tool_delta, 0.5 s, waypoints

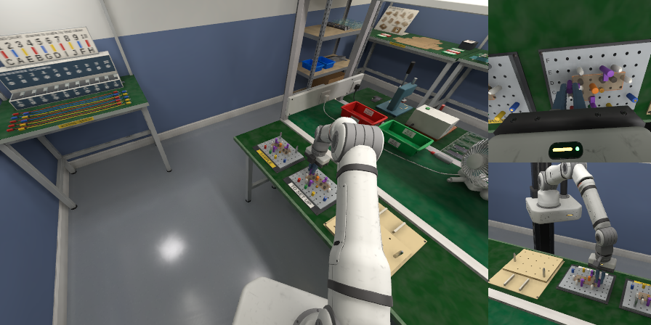R 341 744 668, 0 100 -1, 52 -1 -86, 11. Base. Camera 1551, 0 72 70, 100 0 0

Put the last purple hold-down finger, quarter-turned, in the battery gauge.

R500500504500500500489 B500500500
